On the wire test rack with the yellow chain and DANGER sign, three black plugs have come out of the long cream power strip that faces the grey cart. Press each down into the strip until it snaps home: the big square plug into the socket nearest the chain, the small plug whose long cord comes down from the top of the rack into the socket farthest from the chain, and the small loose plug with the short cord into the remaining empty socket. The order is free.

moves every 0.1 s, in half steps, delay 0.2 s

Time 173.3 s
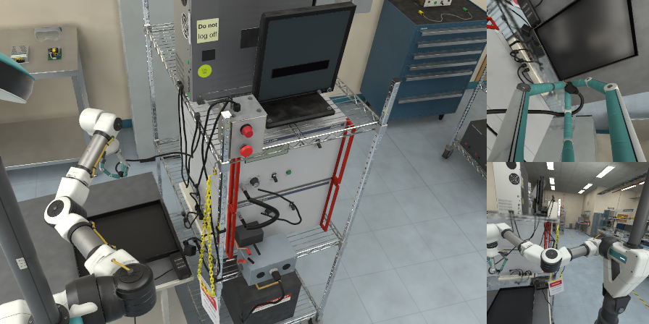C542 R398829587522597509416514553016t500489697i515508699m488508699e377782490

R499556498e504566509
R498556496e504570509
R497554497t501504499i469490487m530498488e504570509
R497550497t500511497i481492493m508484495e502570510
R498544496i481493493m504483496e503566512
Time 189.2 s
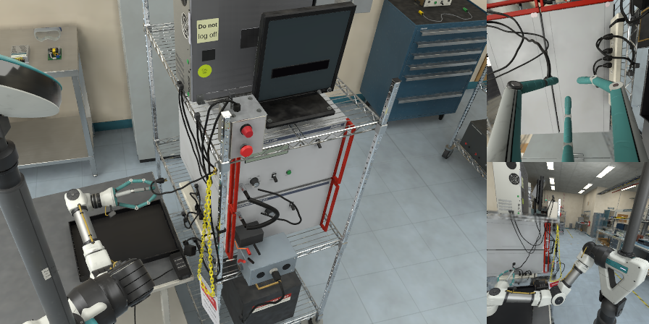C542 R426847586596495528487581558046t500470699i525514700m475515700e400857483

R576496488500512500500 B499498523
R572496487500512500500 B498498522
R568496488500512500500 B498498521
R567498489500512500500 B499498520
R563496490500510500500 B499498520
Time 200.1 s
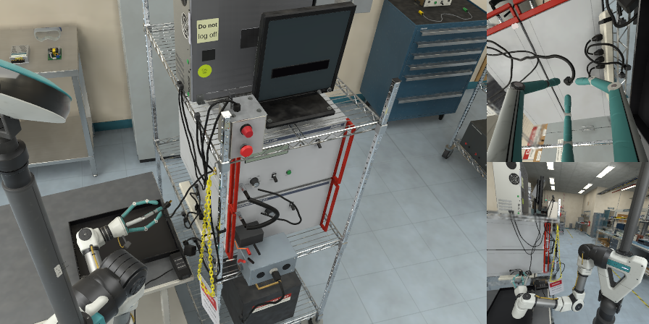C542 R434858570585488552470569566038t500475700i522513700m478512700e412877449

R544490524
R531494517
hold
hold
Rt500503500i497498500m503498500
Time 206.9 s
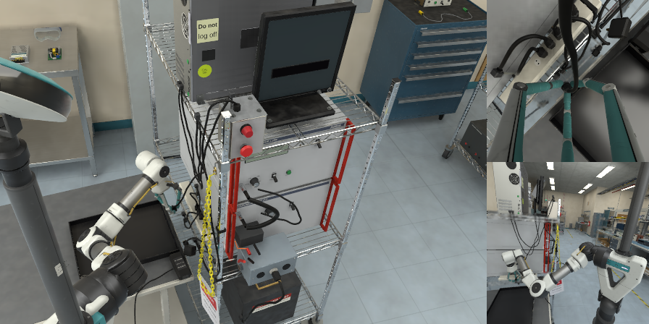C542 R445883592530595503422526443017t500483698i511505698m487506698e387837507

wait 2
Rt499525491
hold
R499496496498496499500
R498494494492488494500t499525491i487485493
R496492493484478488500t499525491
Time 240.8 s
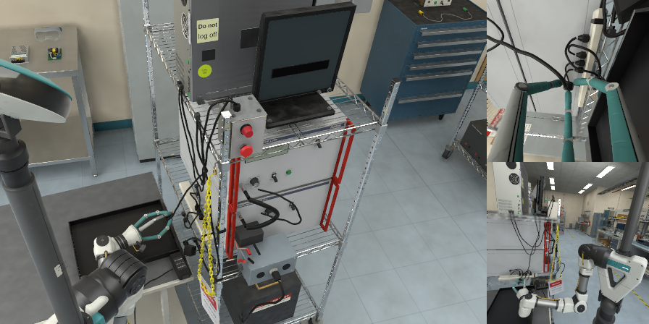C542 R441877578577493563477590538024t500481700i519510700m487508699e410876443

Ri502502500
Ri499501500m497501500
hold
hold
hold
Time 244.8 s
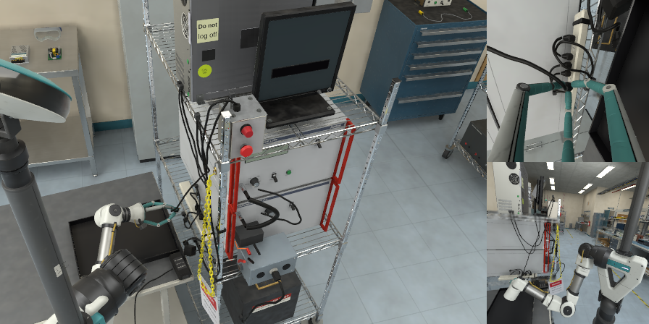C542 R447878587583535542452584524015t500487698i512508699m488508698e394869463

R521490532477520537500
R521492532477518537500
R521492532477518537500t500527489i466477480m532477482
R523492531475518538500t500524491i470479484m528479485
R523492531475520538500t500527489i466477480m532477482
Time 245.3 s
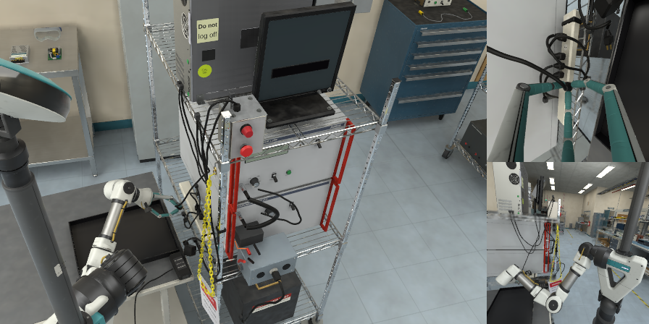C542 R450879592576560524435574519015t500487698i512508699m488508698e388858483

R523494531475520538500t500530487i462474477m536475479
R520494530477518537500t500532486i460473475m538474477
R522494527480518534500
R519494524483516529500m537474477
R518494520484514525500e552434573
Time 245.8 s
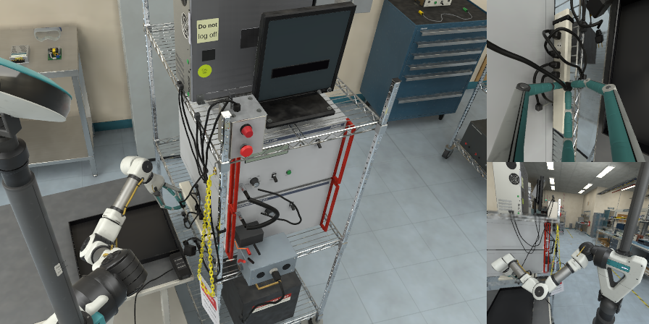C542 R453880597561579503421559517014t500487698i511508699m489507698e389842504

R512494515487510520500
R511496510490508517500
hold
R504496501
hold
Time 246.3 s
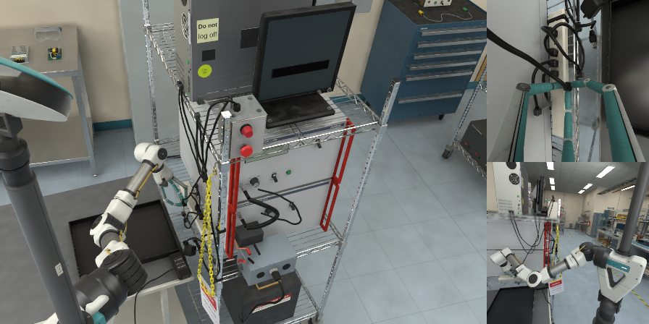C542 R455880600548587490415549519014t500487698i511508699m489507698e397830517

hold
Rt500531486i461472475
hold
R503496497
R515496502499500502500
R529496507
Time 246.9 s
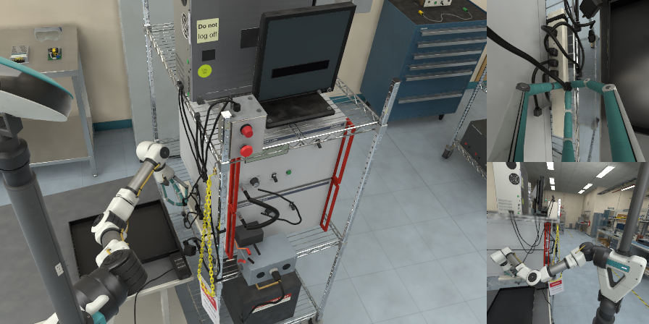C542 R455880601546588489414548519014t500487698i511507699m489507698e398829519

R540496512499498504500
R545496513
R547494512
R542496512501498502500t500532486i460476476m539477477
R535498507
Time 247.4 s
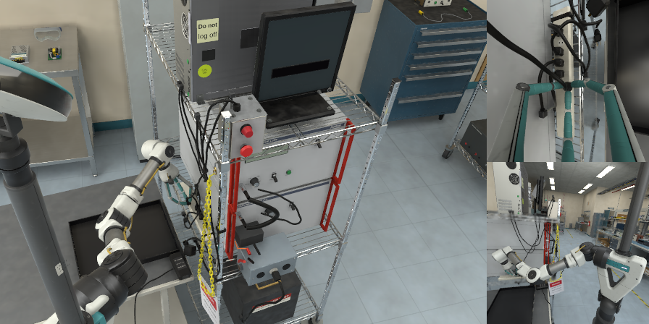C542 R460880603545588489414547519014t500487697i511508699m489507698e402827521

hold
hold
R508500500
hold
hold
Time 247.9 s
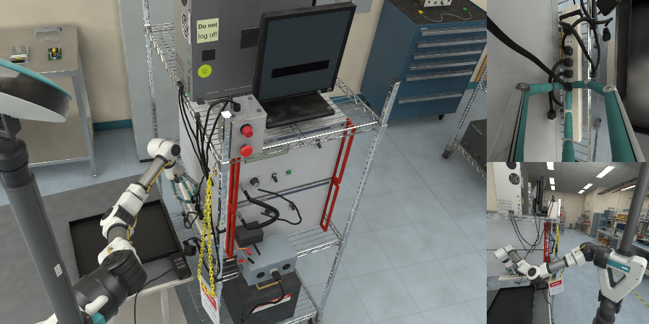C542 R464879604545589489413546518014t500488697i511509699m489509698e405825523

R508506500501500504500
R511510501500500506500
R515516500500500508500
R515520500501500510500
R513524501501498510500
R512524499501498510500
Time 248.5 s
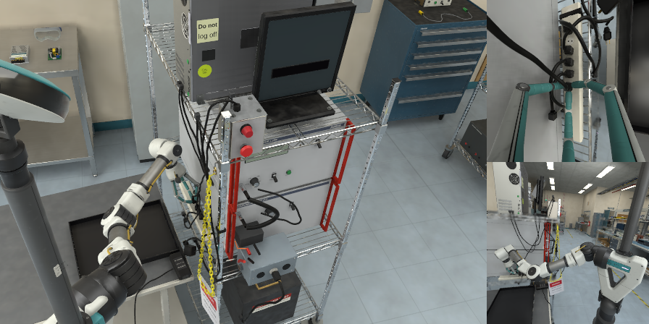C542 R465880605544589490413545519014t500488697i511509699m489509698e406825524

R510522499
R510518497500500506500
hold
hold
hold
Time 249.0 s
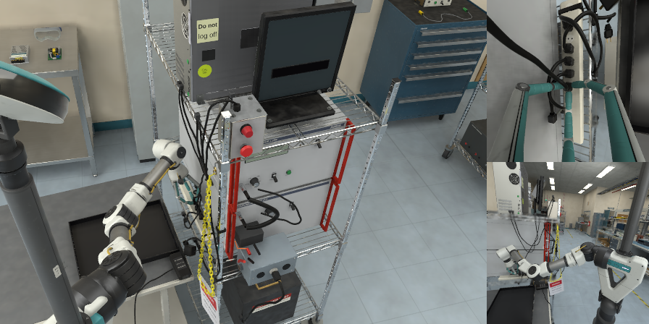C542 R466882605541591491411542519014t500488697i511509699m489509698e408825524

R485506490
R464502481e478514487
R450500476499500502500
R452500474
R468502480
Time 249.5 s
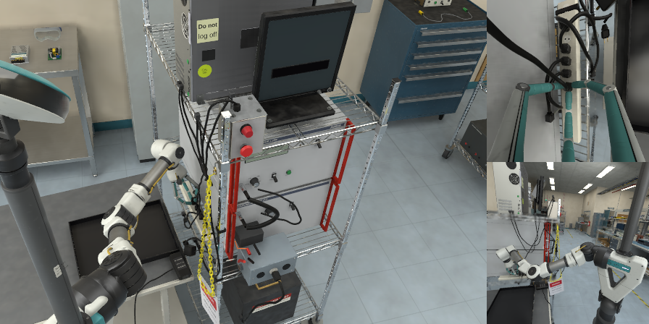C542 R463882604540591490411541519014t500488697i511509699m489509698e406825524

R484504488501502502500
R503502497
R519502503
R531500508
R536498511
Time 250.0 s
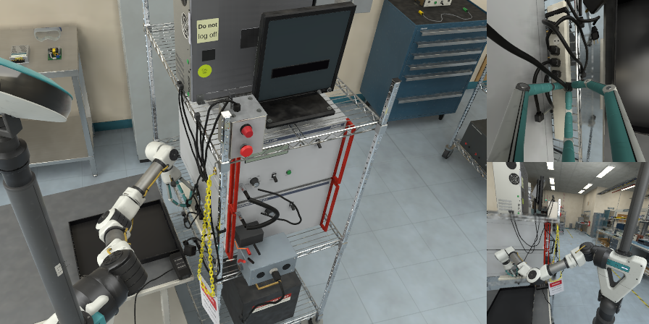C542 R459883602540591490411541520014t500488697i511509699m489509698e402828521

R538498511
R538500511
R529500509
hold
hold
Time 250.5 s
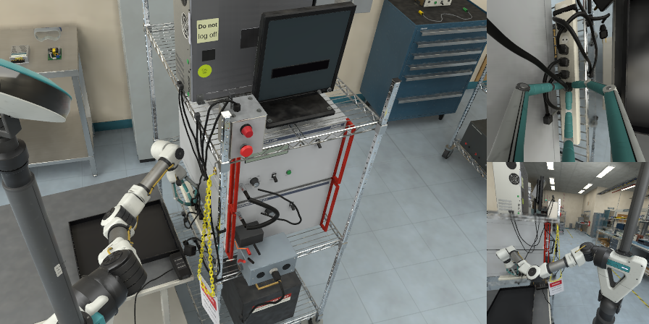C542 R465883604540591490411541520014t500489697i511509699m489509698e406826523

hold
hold
hold
R511500503
R513504503
R513506503
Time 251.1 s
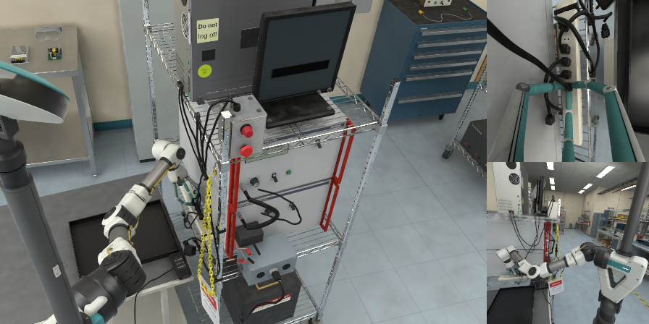C542 R465883604540591490411541521014t500489697i511510699m489509698e407826524

R511508503
hold
R511508503
hold
hold
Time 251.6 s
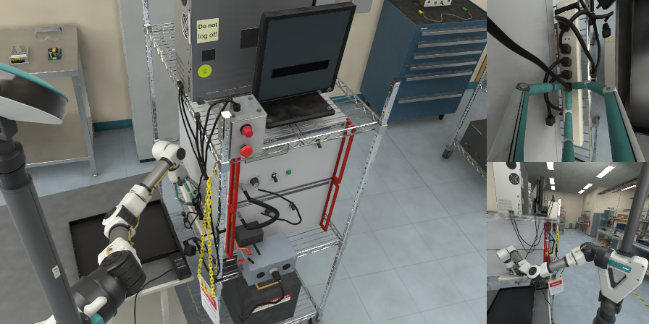C542 R466883604541591490412542521014t500489697i509510698m488509698e408826524

hold
R511510503
R511514503
R511518503
R509520504
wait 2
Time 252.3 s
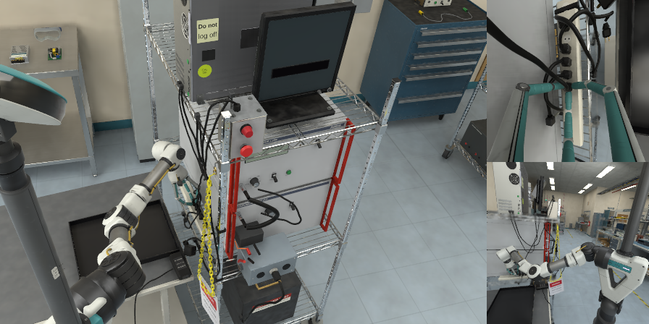C542 R466883604541591490412542521014t500488697i509510698m488508698e408826524

R511520503
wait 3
R511524503
R514526505
R514530505
R514532505
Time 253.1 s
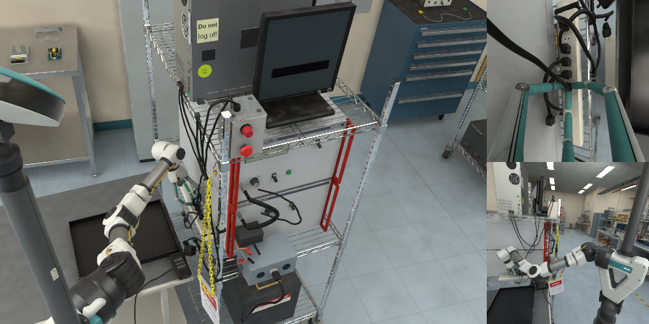C542 R466883604541591490412542521014t500488697i509510698m488508698e409825524

R516532506
hold
R519532508
R520532507
hold
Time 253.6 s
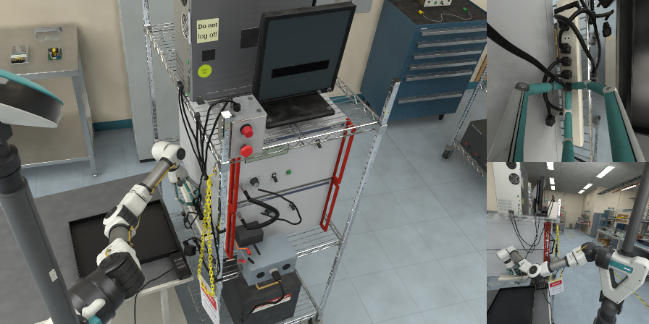C542 R466883604541591491412542521014t500487697i509510698m489508698e409825524

hold
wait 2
R520534507
R520536507
R521538509
R523540508
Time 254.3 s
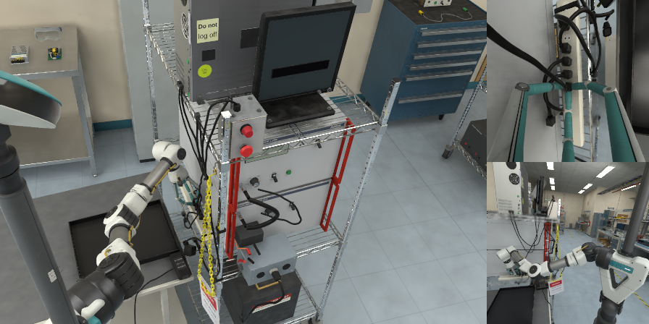C542 R466884605541591491412542521013t500488697i508511697m489508698e410825525

R523542508
R523544508
hold
hold
hold
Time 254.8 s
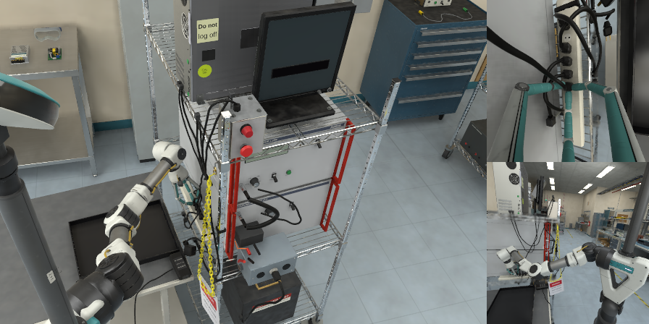C542 R466884605541591491412542522013t500487697i506512697m490508697e411824525

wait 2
Rt500530488i468473481m535478481
R520542507t500527490i472476484m531481484
Rt500525491i474477486m529482486
R520544507t500523492i476479488m527484487
Rt500522493i478480489m525485489
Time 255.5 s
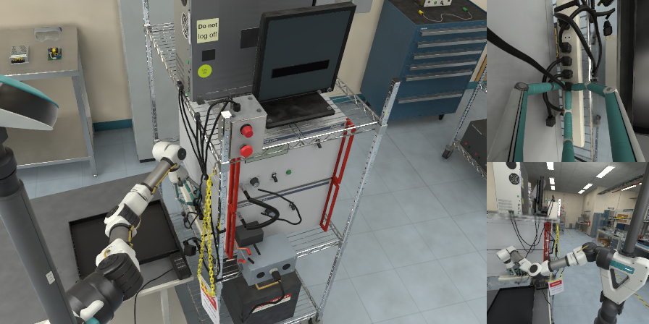C542 R466884605541591491412542522014t500486697i506511696m489507697e411824525

Ri480480489m524485489
Rt500522494i481480491m523486490
Rt500521494i481481491m522486490
Rm522487491
Ri482481492
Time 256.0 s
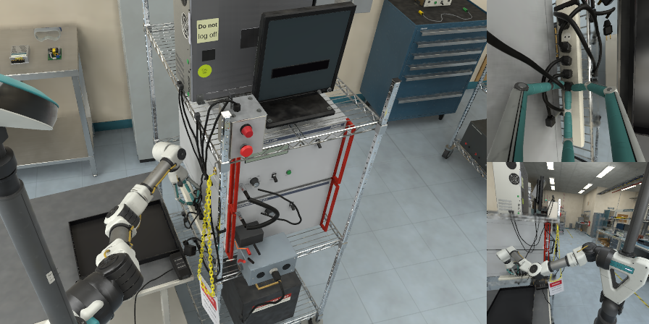C542 R466884605541591491412542522014t500485697i506512696m490507697e411824525

R522540505t500521494m521487491
R520530505i482482492
R518518504
R516510504
R514502505e504502499
R513496503e506500500
R511494503
R511494503
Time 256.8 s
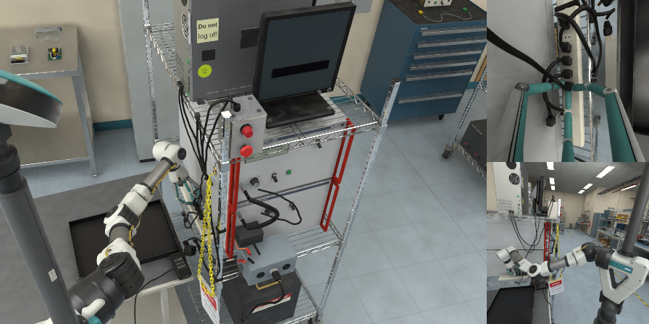C542 R466884605541591490412542521014t500486698i506512697m490507697e410825525

hold
hold
hold
hold
R509492504
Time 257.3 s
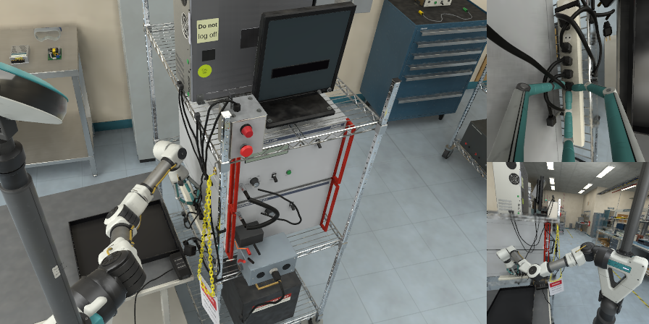C542 R466884605540591490412541521014t500487698i505513698m489508698e409825524

R509488504
hold
hold
hold
R509492502i481483490
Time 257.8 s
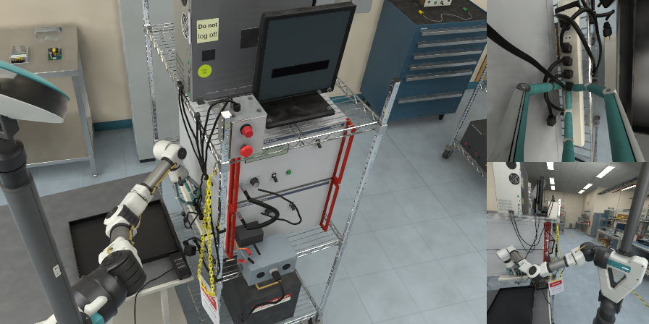C542 R466883605540591490411541521014t500487698i505513698m489508698e409826524

R509494502t500514495i487486493m516489493
Rt500504499i498493498m506495498
Rt500497501i506498501m498499501
Rt500497501i507498502m497499501
Rt500497501i508497502
Rt500497501i507495501
Rt500496501i503497500
